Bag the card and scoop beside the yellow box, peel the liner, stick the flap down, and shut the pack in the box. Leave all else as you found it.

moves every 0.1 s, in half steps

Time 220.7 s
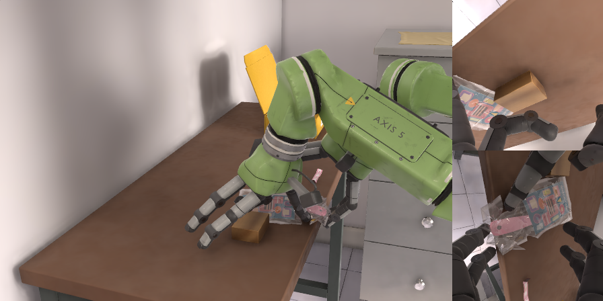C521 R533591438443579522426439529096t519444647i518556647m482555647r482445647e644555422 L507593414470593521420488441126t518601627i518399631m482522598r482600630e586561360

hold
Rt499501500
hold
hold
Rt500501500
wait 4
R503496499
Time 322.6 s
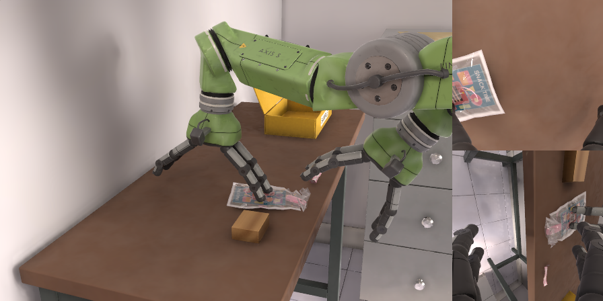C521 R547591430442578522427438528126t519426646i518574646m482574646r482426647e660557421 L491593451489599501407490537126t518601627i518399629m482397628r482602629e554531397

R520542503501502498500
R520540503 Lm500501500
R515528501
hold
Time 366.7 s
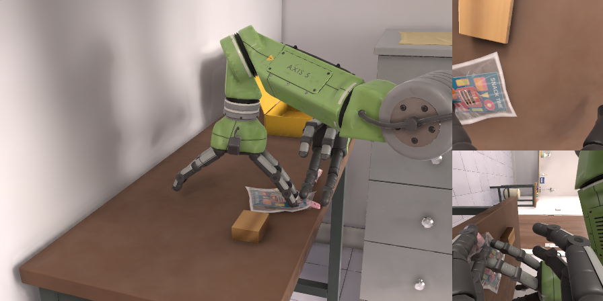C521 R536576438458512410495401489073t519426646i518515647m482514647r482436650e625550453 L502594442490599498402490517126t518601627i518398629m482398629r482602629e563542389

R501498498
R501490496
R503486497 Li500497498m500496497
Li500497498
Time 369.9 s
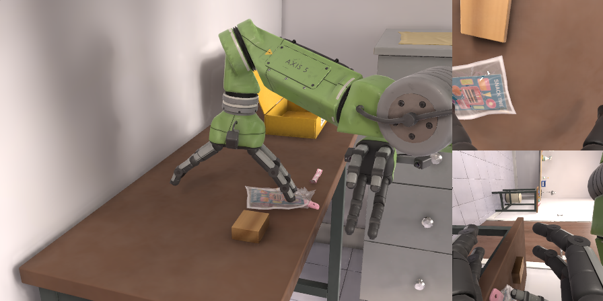C521 R553584423459512410495401489073t519426646i518515647m482514647r482427647e644562439 L501591443490599498402490517126t518601627i518399629m482396628r482602629e562541390

L506470502500504500500
L511470498500506500500m500501501
L520476497
L531486492500504500500
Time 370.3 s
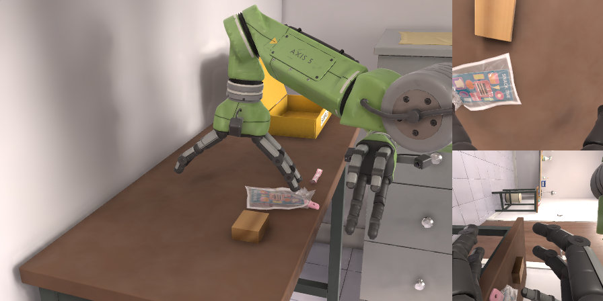C521 R553583422459512410495401489073t519426646i518515647m482514647r482427647e644562438 L503586442489599499402490520126t518601627i518399629m482397628r482602629e563539390

L542496489
L547502487500504500500
L550504486
L550502486500502500500
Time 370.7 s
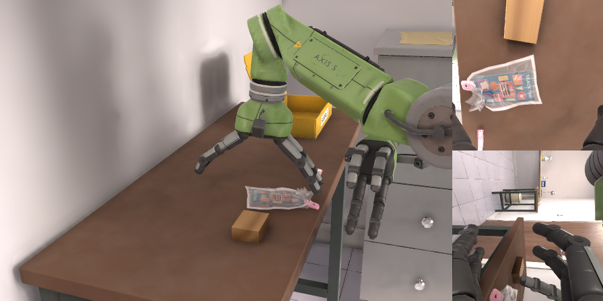C521 R553583422459512410495401489073t519426646i518515647m482514647r482427647e644562439 L513586440489599499403489522126t518601627i518399629m482397628r482602629e570543386

L550502486498502499500
L540502489498502499500
L522502493
L507500498
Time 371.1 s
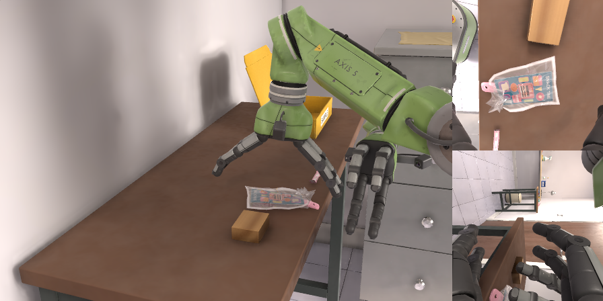C521 R553583422459512410495401489073t519426646i518515647m482514647r482427647e644562439 L520586438489599499403489523126t518601627i518399629m482397628r482602629e575546382

hold
hold
Rt500512501i500511500m500512500r500504500 L475496504500498500500
Rt500520500r500510499 L449492512500494500500
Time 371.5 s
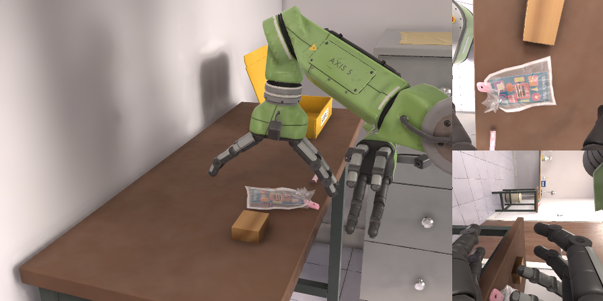C521 R553583422459512410495401489070t519433648i518519647m482519647r482430648e644562439 L516586439489599499403490522126t518601627i518399629m482397628r482602629e574545383

Rt500521500r500510499 L437490516500492500500
R500496500t500518499r500509499 L438492514502492501500
R494482500t500516500r500511500 L442496513502494501500
R489466500t500514500r500512500 L447498511501494503500
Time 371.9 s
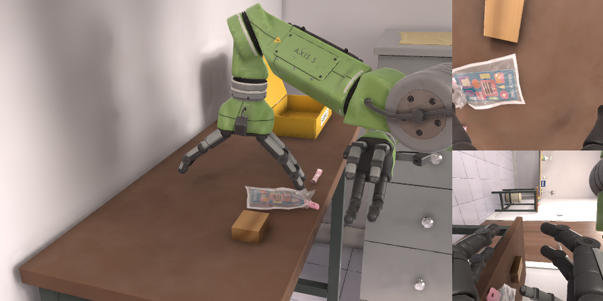C521 R552581423458512410495401489052t518457647i518526647m482526647r482444647e643562439 L503585442490599498402491517126t518601627i518399629m482397628r482602629e564539389

R484456503t500512500r500512500 L454504509501494503500
R482456504t500512500r500511500 L459510509
R482460504t500511500r500512500 L463512508500496500500
R482462504t500506500r500512500 L470512506
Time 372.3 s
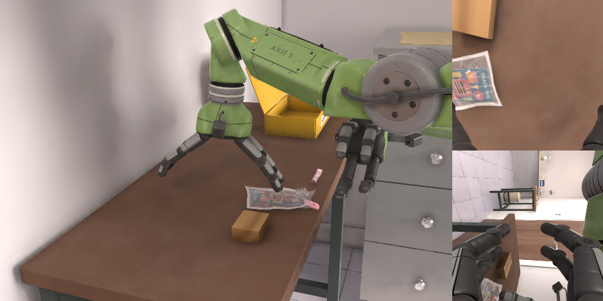C521 R548573424459512410495401489038t518472647i518526647m482526647r482458647e640559440 L495588444490600497401491514126t518601627i518399629m482397628r482602629e558535393

R483472507498504495500t500504500r500512500 L482512502501498503500
R487482508495510485500r500512500 L494512500
R494492506493516478500t500502499i500499499m500498499r500501499 L501510498
R496496505492520474500t500500499i500501500m500500499r500507500 L503508499
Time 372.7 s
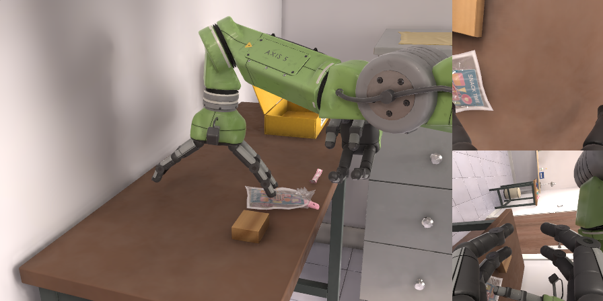C521 R545570425453514413483402494034t518475647i518525646m482525647r482468646e640558440 L493590445489599498401490513126t518601627i518399629m482397628r482602629e556534393

R496500505492520469500i500501500 L503512499
R495500507492520469500t500499500m500501500r500506500 L503512499
R495502507490522469500
R495504507490522469500
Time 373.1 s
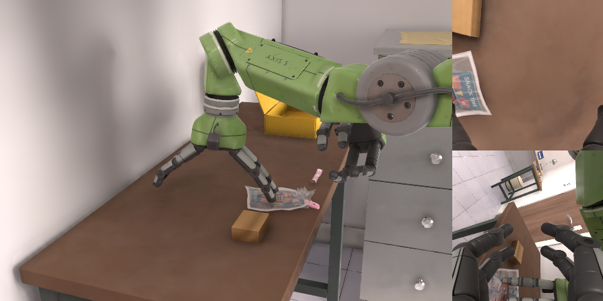C521 R543570427444520420461408505036t518474646i518526647m482526646r482473647e644558438 L493593445489599498401490514126t518601627i518399629m482397628r482602629e556535393

R496502505492522469500 Lm500501500
R498502506492520469500 Li500498499
R497502508492520469500
R495502507492522469500
